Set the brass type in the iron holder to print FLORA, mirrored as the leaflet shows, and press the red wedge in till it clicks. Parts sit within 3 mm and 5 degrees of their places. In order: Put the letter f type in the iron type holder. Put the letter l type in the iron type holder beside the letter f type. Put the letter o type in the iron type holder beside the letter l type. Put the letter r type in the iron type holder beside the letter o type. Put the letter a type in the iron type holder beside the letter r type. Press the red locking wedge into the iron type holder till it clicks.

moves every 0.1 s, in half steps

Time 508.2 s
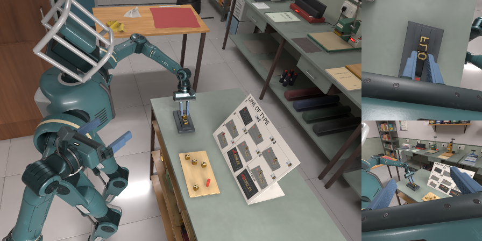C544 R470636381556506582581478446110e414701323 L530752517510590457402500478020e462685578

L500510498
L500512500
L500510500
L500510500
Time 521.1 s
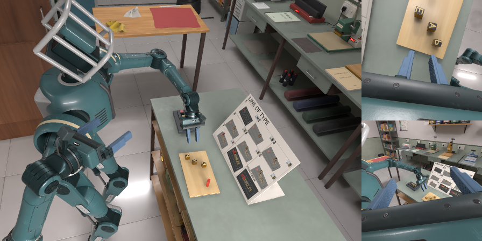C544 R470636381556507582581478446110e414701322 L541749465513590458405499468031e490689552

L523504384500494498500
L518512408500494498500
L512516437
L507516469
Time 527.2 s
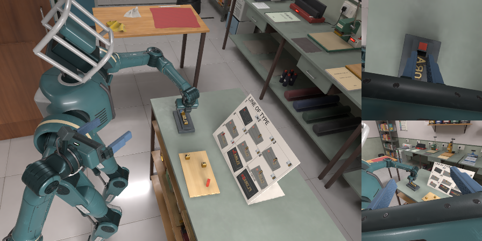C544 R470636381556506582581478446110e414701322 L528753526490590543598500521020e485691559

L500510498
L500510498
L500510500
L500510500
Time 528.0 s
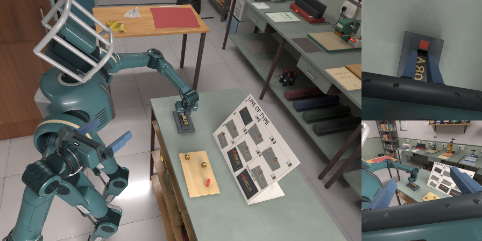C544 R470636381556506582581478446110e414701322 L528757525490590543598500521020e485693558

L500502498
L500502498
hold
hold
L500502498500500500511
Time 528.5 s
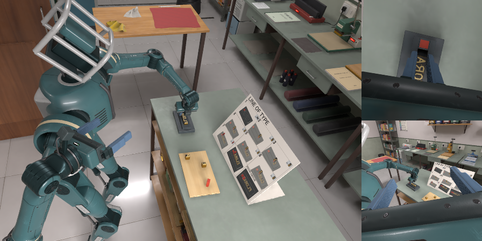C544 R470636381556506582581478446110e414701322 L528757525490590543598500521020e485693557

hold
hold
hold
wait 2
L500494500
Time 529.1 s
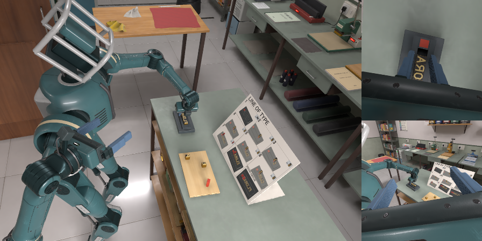C544 R470636381556506582581478446110e414701322 L529757525490590543598500521031e486693557

L500486498
L503470488500506500500
L508460475500514500500
L516466444500532500500
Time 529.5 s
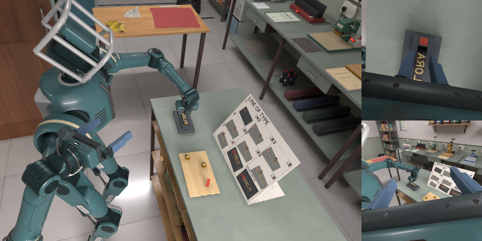C544 R470636381556506582581478446110e414701322 L529752523492590543599500517031e487691557

L525480415500548500500
L529492394500558500500
L534498385500562500500
L534500381500566500500e541490423
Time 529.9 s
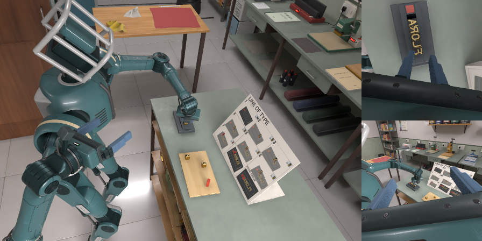C544 R470636381556506582581478446110e414701322 L535749502509590543597501477031e495691544

L534500385500566498500
L532500382500566498500
L534500385500564500500
L534500383500566500500
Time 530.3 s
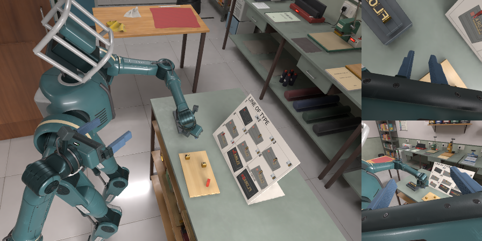C544 R470636381556506582581478446110e414701322 L542749477528590534576501435031e501689528

L534500383498566500500
L532500380498566500500
L534498383498566500500
L534500383500566500500
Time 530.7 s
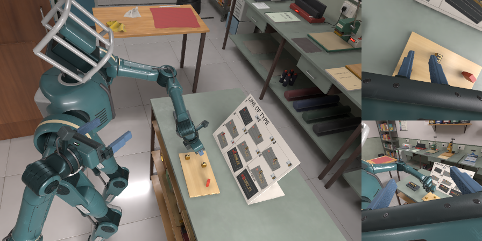C544 R470636381556507582581478446110e414701322 L549749452540590517537501407031e504688514

L534500383498566500500
L533500386498564500500
L532500392498560500500
L525502413498548500500
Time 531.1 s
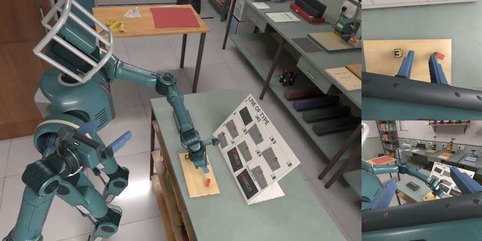C544 R470636381556507582581478446110e414701322 L555749431544590499497501400031e503688498

L517504442498534500500
L508502471498518500500
L505502489
hold
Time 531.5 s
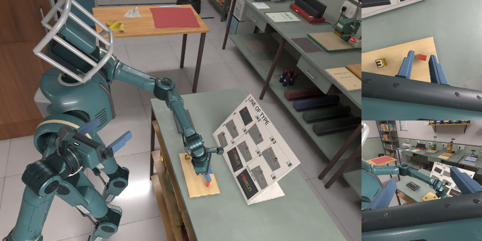C544 R470636381556507582581478446110e414701322 L558750420542590490476500403031e502689493

L500500500500500500500
hold
hold
L500508498
L501518496500502500500
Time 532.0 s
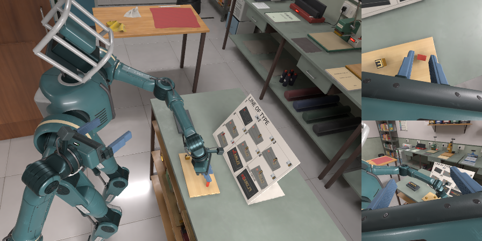C544 R470636381556506582581478446110e414701322 L558750420543590490476500403031e502689492

L501528496
L500534498
L500530498
L500522500
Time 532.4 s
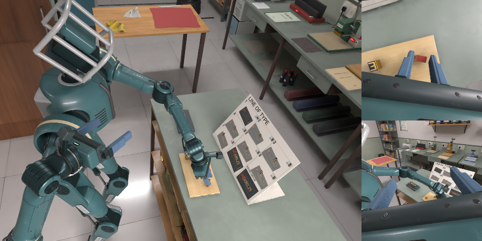C544 R470636381556506582581478446110e414701322 L558756419542590489475500403031e501692491

L500510500
L500504500
hold
L500500500500500500469
hold
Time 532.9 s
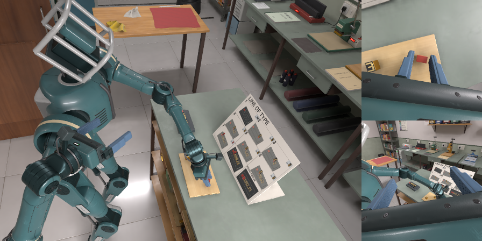C544 R470636381556506582581478446110e414701322 L558758419542590489475500403031e500693490

hold
hold
hold
hold
L500492500
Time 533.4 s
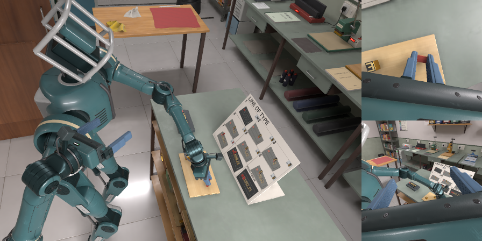C544 R470636381556506582581478446110e414701322 L558758419542590489475500403020e500693490

L500482502500502500500
L495464511500504500500
L492448527500508500500
L485448558500516500500
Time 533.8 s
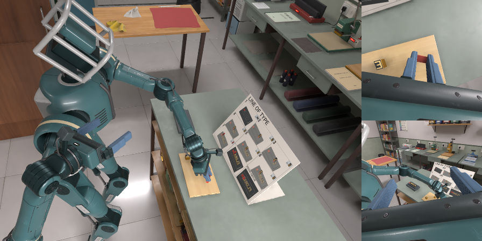C544 R470636381556506582581478446110e414701322 L557751422542590488472500404020e502689496

L477456587500526500500
L472474610500532500500
L468490618500534502500e486484646
L467500622502536502500e473486640
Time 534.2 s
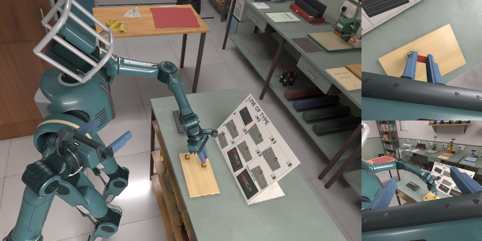C544 R470636381556506583581478446110e414701322 L551745443539590479453500412020e503685523

L467502624502536500500e460488635
L465504623502536500500
L465504621500536502500
L467502624500538502500
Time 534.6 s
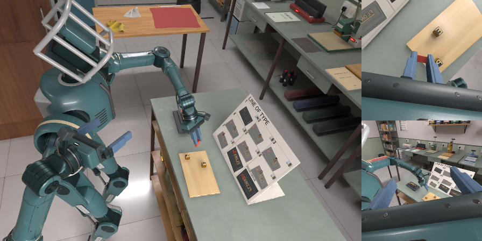C544 R470636381556506582581478446110e414701322 L544745468533590470432500427020e493683550

L467502624502536500500
L465502621502536500500
L465504623502536502500
L467502624500536502500
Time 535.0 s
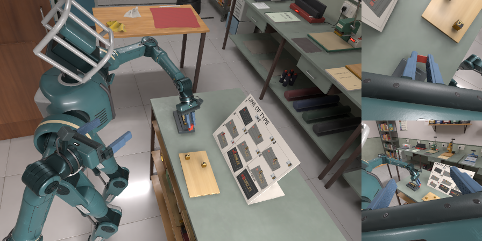C544 R470636381556506582581478446110e414701322 L537745494523590463415500447020e475682570

L467500622500536500500e423490553
L468502620500536500500e429486544
L468506610502534500500
L475512587502526500500
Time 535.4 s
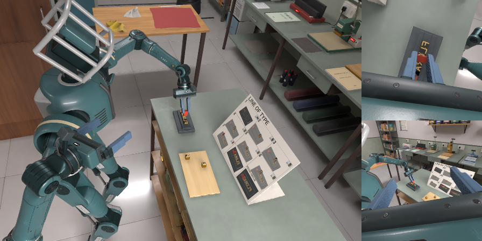C544 R470636381556506582581478446110e414701322 L530745518513590458405500470020e460680580

L483514560500518500500
L491514533500510500500
L497510514502504500500
hold
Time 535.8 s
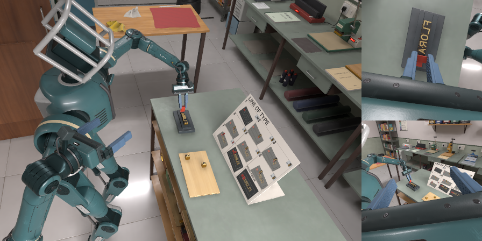C544 R470636381556506582581478446110e414701322 L528748527510590457402500478020e456681581

hold
hold
L500500498
L501504496
L501508496
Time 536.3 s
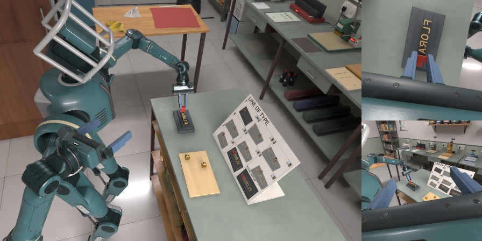C544 R470636381556506582581478446110e414701322 L528748527510590458402500478020e457681581

L501512496
L500512498
L500510500
L500510500
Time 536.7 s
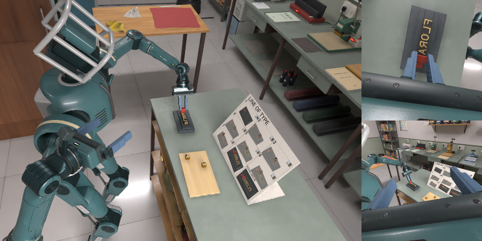C544 R470636381556506582581478446110e414701322 L528751526510590458402500478020e457681581

L500510500
L500510500
L500510500
L500512500
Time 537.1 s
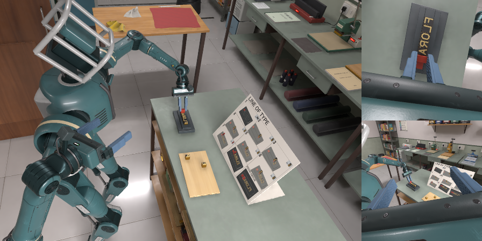C544 R470636381556506582581478446110e414701322 L528753526510590458402500478020e458682580

L500512500
L500510500
L500510500
L500516500
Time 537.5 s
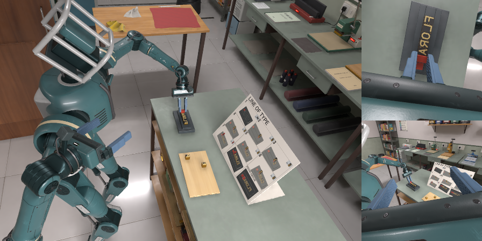C544 R470636381556506582581478446110e414701322 L528754526510590457402500478020e458682580

L500520500
L500524500
L502502500
hold
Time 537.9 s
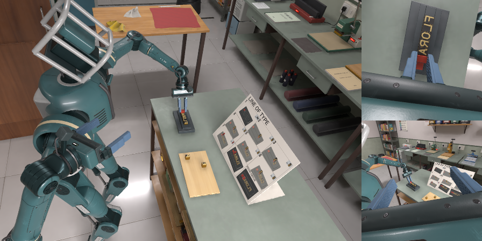C544 R470636381556506582581478446110e414701322 L528754526510590457402500478020e458683580

hold
hold
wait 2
L500500500500500500500
hold
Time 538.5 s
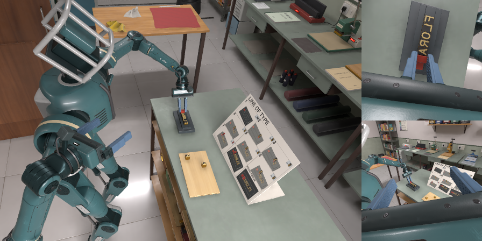C544 R470636381556506582581478446110e414701322 L528754526510590457402500478020e458683580

hold
hold
L502500500500500500512
hold
hold
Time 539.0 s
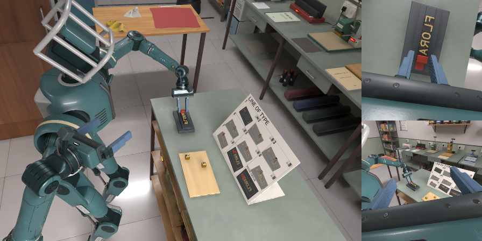C544 R470636381556506582581478446110e414701322 L528754526510590457402500478032e458683580

hold
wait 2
L498496500
L498486500500500500514
L500462500
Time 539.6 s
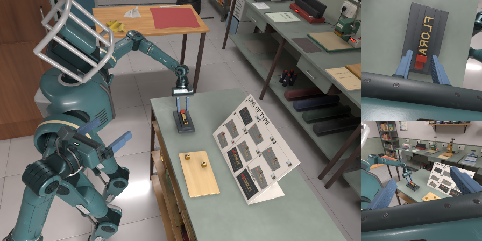C544 R470636381556506582581478446110e414701322 L528752526510590457402500478041e457682581

L500440500
L498422498
L500412500
L498412500
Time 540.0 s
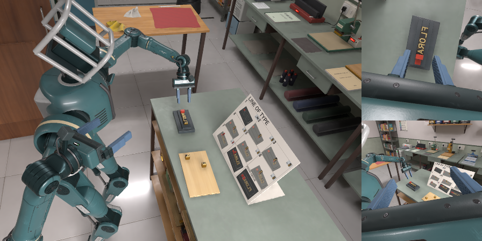C544 R470636381556506582581478446110e414701322 L528736526510590457402500478046e455679582

L500424500
L500448500
L500472500
L500488500
